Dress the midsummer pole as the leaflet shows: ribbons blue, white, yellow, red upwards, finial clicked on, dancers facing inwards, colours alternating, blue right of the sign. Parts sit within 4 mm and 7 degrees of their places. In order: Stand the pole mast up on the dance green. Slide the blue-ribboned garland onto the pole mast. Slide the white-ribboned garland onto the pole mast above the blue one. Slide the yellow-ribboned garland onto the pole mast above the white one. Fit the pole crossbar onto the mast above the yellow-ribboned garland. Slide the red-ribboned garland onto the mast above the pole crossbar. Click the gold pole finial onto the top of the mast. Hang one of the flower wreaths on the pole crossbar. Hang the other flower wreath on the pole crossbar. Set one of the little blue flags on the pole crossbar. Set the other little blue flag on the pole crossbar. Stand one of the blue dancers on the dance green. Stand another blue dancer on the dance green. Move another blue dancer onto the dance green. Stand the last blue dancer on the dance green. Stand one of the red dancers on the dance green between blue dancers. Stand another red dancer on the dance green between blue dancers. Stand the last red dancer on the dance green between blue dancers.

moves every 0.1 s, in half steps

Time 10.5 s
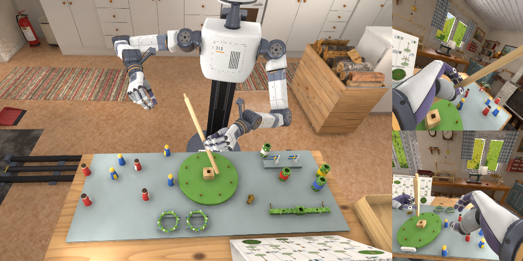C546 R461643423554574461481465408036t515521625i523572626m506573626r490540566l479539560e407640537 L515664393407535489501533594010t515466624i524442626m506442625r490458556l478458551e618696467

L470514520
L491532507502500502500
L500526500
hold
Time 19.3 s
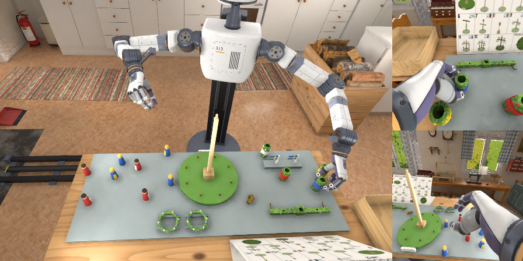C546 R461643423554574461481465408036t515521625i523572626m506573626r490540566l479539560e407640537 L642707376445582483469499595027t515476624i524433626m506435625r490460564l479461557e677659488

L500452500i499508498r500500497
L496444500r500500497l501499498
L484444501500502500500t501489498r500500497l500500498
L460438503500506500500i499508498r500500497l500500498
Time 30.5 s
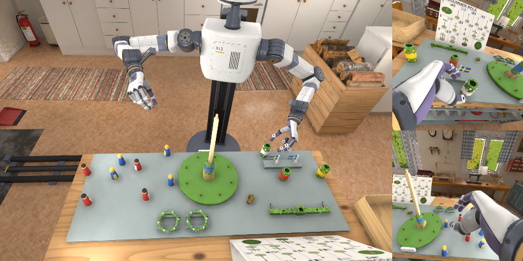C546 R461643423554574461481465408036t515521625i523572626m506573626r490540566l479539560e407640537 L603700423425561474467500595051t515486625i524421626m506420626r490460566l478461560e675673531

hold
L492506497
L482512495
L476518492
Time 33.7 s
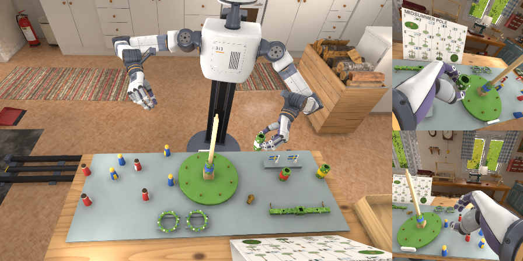C546 R461643423554575461481465408036t515521625i523572626m506573626r490540566l479539560e407640537 L571666398421561487483499599028t515477625i524434626m507434626r490459557l478459551e657682477

L425386477500514500500
L426384493500514500500
L428386499500512502500
L426386499500512502500
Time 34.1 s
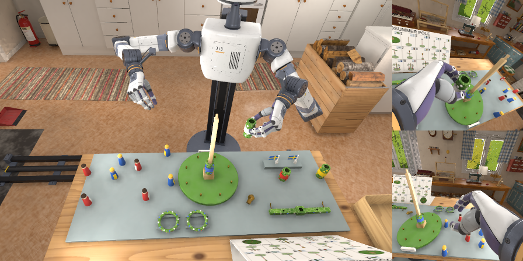C546 R461643423554575461481465408036t515521625i523572626m506573626r490540566l479539560e407640537 L555642395421561495493499600028t515477625i524434626m506434626r490457556l478458551e642672454

L422392490500514500500
L419396480500514500500
L414400470500512500500
L412406464500512500500
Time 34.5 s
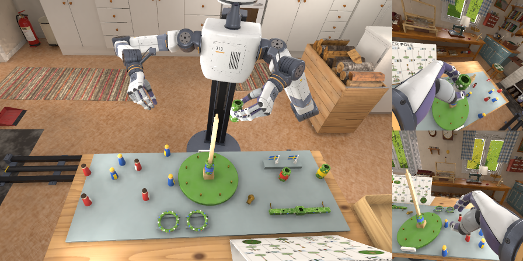C546 R461643423554575461481465408036t515521625i523572626m506573626r490540566l479539560e407640537 L538619392421561504503498600028t515477625i524434626m506434626r490457556l478458551e624655439

L422424464500510502500
L436440467500508502500
L460472477
L481502487498502502500
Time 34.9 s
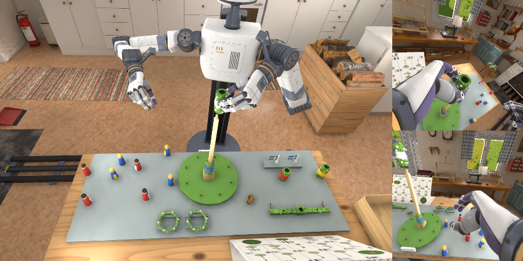C546 R461643423554574461481465408036t515521625i523572626m506573626r490540566l479539560e407640537 L524607386421561509510498599028t515477625i524434626m506434626r490457556l478458551e610642433

L496514494
hold
hold
hold
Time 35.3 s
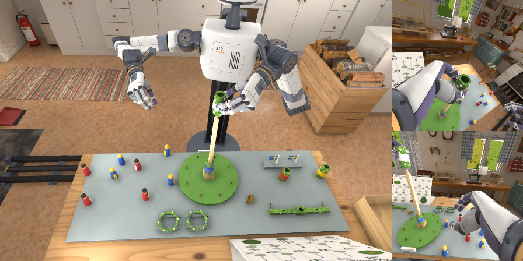C546 R461643423554574461481465408036t515521625i523572626m506573626r490540566l479539560e407640537 L524608385421560509510499599028t515477625i524434626m506434626r490457556l478458551e610644434

L496512502
L496524502500500498500
L498534500
L500540500
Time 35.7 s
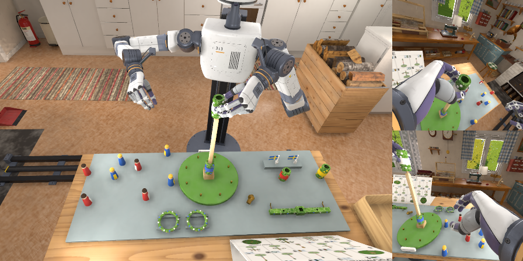C546 R461643423554574461481465408036t515521625i523572626m506573626r490540566l479539560e407640537 L523613385421561509510498599028t515477625i524434626m506434626r490457556l478458551e610647434

L500552500
L502566500
L502584500
L500600500
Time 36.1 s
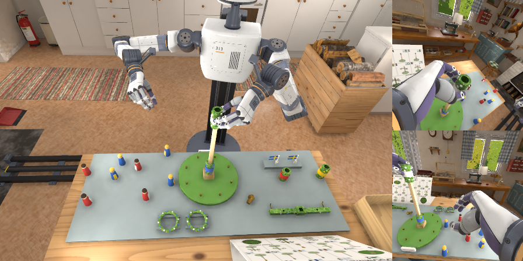C546 R461643423554574461481465408036t515521625i523572626m506573626r490540566l479539560e407640537 L523626385421561509510499599028t515477625i524434626m506434626r490457556l478458551e613657437

L500612500
L500612502e527566536
L502610502
L502610500
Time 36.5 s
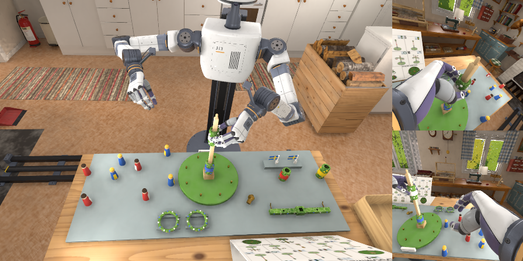C546 R461643423554574461481465408036t515521625i523572626m506573626r490540566l479539560e407640537 L523650386421561509510499599028t515477625i524434626m506434626r490457556l478458551e618671445

L500608500
L500598500
L500576502
L500558502
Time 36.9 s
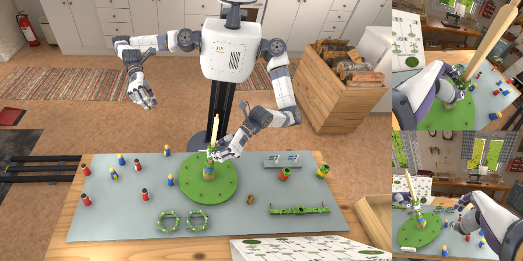C546 R461643423554574461481465408036t515521625i523572626m506573626r490540566l479539560e407640537 L523670386421561509510498599028t515477625i524434626m506434626r490457556l478458551e621682452

L500538500
L500526500
hold
L500504500
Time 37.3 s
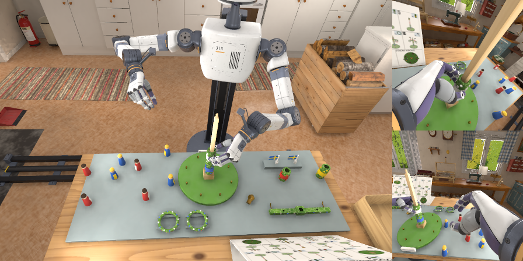C546 R461643423554574461481465408036t515521625i523572626m506573626r490540566l479539560e407640537 L523676386421561509510498599028t515477625i524434626m506434626r490457556l478458551e621684454

hold
hold
L500500498
L500500496
hold
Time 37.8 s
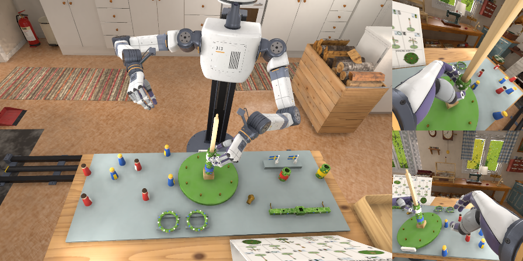C546 R461643423554574461481465408036t515521625i523572626m506573626r490540566l479539560e407640537 L523676385421561509510499599028t515477625i524434626m506434626r490457556l478458551e621684454

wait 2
Lt501492499i499505499m500503499
Lt501500500i500501500m500501500
Lt500502500i500498500m500498500
L504498500t500504500i500496500m500496500
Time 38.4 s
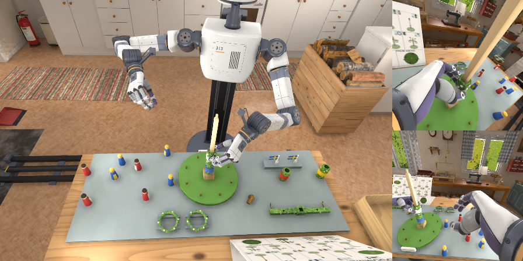C546 R461643423554574461481465408036t515521625i523572626m506573626r490540566l479539560e407640537 L523676385421561509510498599031t515479625i524433626m506434626r490457556l478458551e621684454

L522492498t500509499i500487499m500487499r500501502l500501501
L544484495r500503503l501502505
L561484494t500503499i500492499r500501505l500501503
L570490497t500501500i500497500m500496500r500501503l501502506
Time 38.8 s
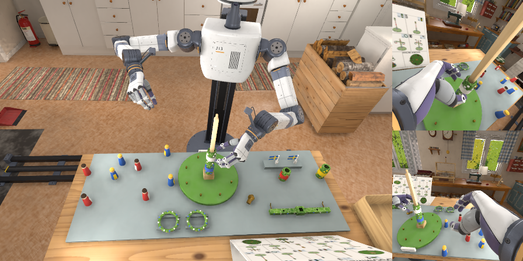C546 R461643423554574461481465408036t515521625i523572626m506573626r490540566l479539560e407640537 L531674385421561509510499599051t515487624i524421625m506422625r490459559l478460554e627683455

L590500502500500496500t500499500r500500502
L612508504500500494500m500499500r500499504e588484534
L626512507500500494500r500500504l500500502
L630516507500498494500
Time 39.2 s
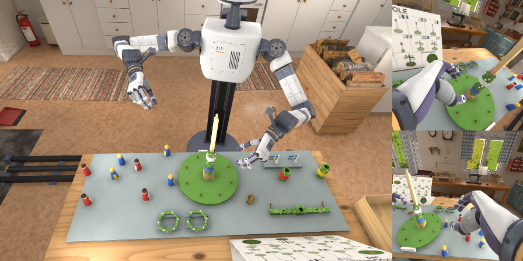C546 R461643423554574461481465408036t515521625i523572626m506573626r490540566l479539560e407640537 L553675385423563509510498600052t515486624i524420626m506420625r490459564l479461558e644680462

L632516507500498494500
L630516507500500494500r500501501
L630516505500500494500r500501501
L632516505500500494500
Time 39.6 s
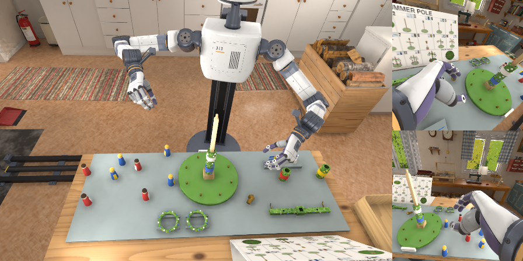C546 R461643423554574461481465408036t515521625i523572626m506573626r490540566l479539560e407640537 L581679387426567508508498600051t515486624i524420626m506420625r490460565l478461559e661675474

L632516505500498494500r500500501
L632516505501498492500
L630518503499500492500
L630520503498500494500
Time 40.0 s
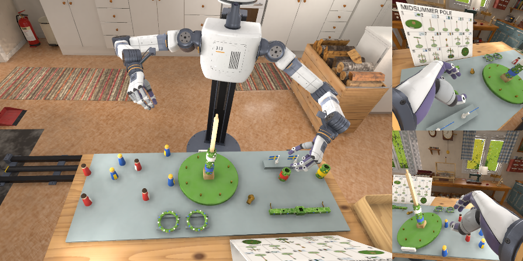C546 R461643423554574461481465408036t515521625i523572626m506573626r490540566l479539560e407640537 L610682388429570507507498600051t515486624i524420626m506420625r490460566l478461559e672668485

L628524505498500494500
L628526507498500494500
L628528507499498492500
L628530505499498492500
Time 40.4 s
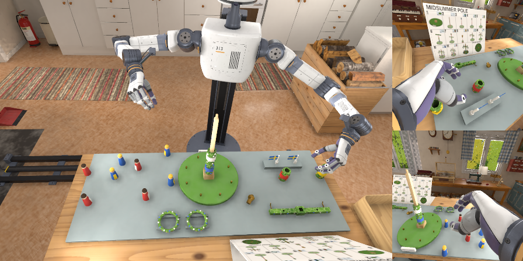C546 R461643423554574461481465408036t515521625i523572626m506573626r490540566l479539560e407640537 L638688389432574505507499600051t515486624i524420626m506420625r490460566l478461559e676664492

L622532505498500494500
L614534506498500494500
L588528506
L558526504500500496500
